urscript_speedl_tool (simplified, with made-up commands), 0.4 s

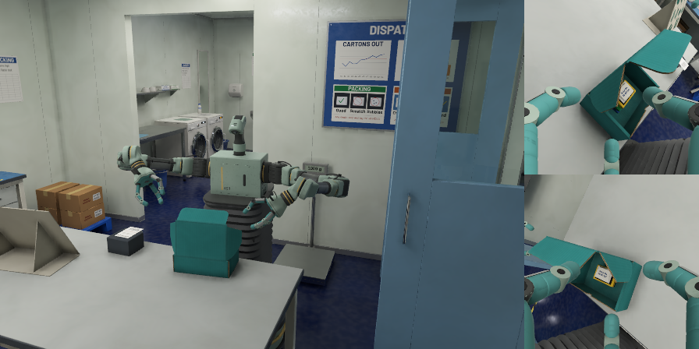R -432 524 1529, 54 67 -51, -64 72 27, 74, tips 0 -45 146, 39 22 147, -39 23 146. L -30 580 1439, -82 56 -11, -55 -74 38, 74, tips 0 45 147, 39 -23 147, -39 -22 147. Base. Camera 1619, 0 26 97, 100 -1 0

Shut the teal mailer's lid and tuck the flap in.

right: speedl(in_tool([-0.019, 0.087, 0.077, 0.30, -0.19, -0.49]), a=5)
right: rq_move(122)
right: set_thumb([0.000, 0.000, 0.000])
right: set_index([0.000, 0.000, 0.000])
right: set_middle([0.000, 0.000, 0.000])
left: speedl(in_tool([-0.001, 0.005, 0.002, -0.02, -0.03, -0.01]), a=5)
left: rq_move(123)
left: set_thumb([0.000, 0.000, 0.000])
left: set_index([0.000, 0.000, 0.000])
left: set_middle([0.000, 0.000, 0.000])
set_base([0.000, 0.000, 0.000])
